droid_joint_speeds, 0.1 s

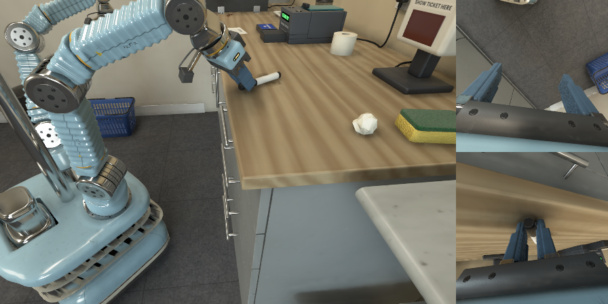R joints 59 -14 12 67 13 79 -37, 352 -540 301, 63 -14 -77, 23 97 0, 19. L joints -23 9 0 70 -19 108 18, 425 203 221, 0 0 -100, 0 100 0, 94. Torso joints 169. Camera -103 -864 527, 60 50 -62, 64 -77 -1

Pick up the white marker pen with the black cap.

[-0.31, -0.03, -0.25, 0.04, -0.03, -0.06, 0.08, 1.00, 0.00, 0.00, 0.00, 0.01, 0.00, 0.00, 0.00, 0.00, 0.001]
